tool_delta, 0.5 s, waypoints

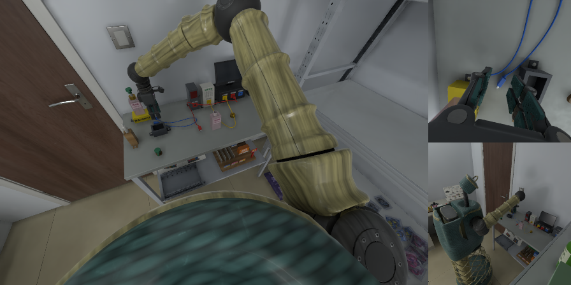R -335 542 636, 1 100 0, 27 0 -96, 42. Base. Head -20 52. Camera 614, 0 79 62, 100 0 0

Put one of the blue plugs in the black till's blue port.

R495499507500500498500 B500500500 E500500
